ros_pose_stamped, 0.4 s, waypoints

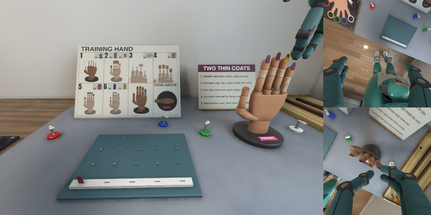R 416 -467 250, 12 -6 -99, 29 -95 9, 13, tips 0 -15 146, 12 14 146, -12 14 147. L 353 112 405, 0 0 -100, 0 -100 0, 126, tips 0 75 145, 12 -74 147, -12 -74 147. Base. Head -20 24. Camera 194 -32 261, 86 -31 -41, -34 -94 0
right_pose: {position: {x: 0.4161, y: -0.4673, z: 0.2502}, orientation: {x: 0.987, y: 0.149, z: 0.057, w: 0.037}}
right_gripper: {position: 0.0126}
right_thumb: {thumb_x: 0.0000, thumb_y: -0.0154, thumb_z: 0.1455}
right_index: {index_x: 0.0115, index_y: 0.0141, index_z: 0.1462}
right_middle: {middle_x: -0.0115, middle_y: 0.0144, middle_z: 0.1468}
left_pose: {position: {x: 0.3534, y: 0.1125, z: 0.4054}, orientation: {x: -1.000, y: 0.000, z: -0.001, w: 0.001}}
left_gripper: {position: 0.1261}
left_thumb: {thumb_x: 0.0000, thumb_y: 0.0751, thumb_z: 0.1454}
left_index: {index_x: 0.0115, index_y: -0.0740, index_z: 0.1466}
left_middle: {middle_x: -0.0115, middle_y: -0.0740, middle_z: 0.1465}
base: {forward: 0.0000, left: 0.0000, turn_left: 0.000}
head: {pan: -0.347, tilt: 0.418}

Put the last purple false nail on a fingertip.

right_pose: {position: {x: 0.4179, y: -0.3807, z: 0.2783}, orientation: {x: 0.993, y: -0.103, z: 0.037, w: 0.038}}
right_gripper: {position: 0.0131}
right_thumb: {thumb_x: 0.0000, thumb_y: -0.0154, thumb_z: 0.1456}
right_index: {index_x: 0.0115, index_y: 0.0142, index_z: 0.1461}
right_middle: {middle_x: -0.0115, middle_y: 0.0147, middle_z: 0.1469}
left_pose: {position: {x: 0.3534, y: 0.1127, z: 0.4053}, orientation: {x: -1.000, y: 0.000, z: -0.001, w: 0.000}}
head: {pan: -0.349, tilt: 0.418}
